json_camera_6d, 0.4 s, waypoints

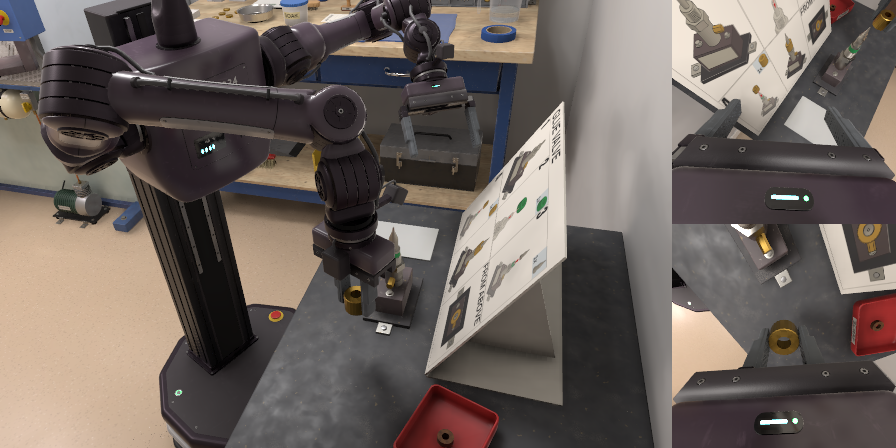R 30 111 784, 7 80 60, 74 36 -57, 35. L 201 -145 990, 18 97 -14, -98 17 -11, 110. Base. Camera 670, -7 -80 -60
{"right": {"position": [0.030, 0.111, 0.784], "rotation": [0.669, -0.481, 0.567, 0.740, 0.359, -0.569], "gripper": 0.035}, "left": {"position": [0.201, -0.145, 0.990], "rotation": [0.086, -0.162, -0.983, -0.979, 0.169, -0.113], "gripper": 0.110}, "base": [0.000, 0.000, 0.000]}

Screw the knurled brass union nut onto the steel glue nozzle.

{"right": {"position": [0.050, 0.034, 0.779], "rotation": [0.280, -0.588, 0.759, 0.958, 0.114, -0.265], "gripper": 0.000}, "left": {"position": [0.201, -0.145, 0.990], "rotation": [0.095, -0.160, -0.983, -0.976, 0.180, -0.124], "gripper": 0.110}, "base": [0.001, 0.000, 0.000]}
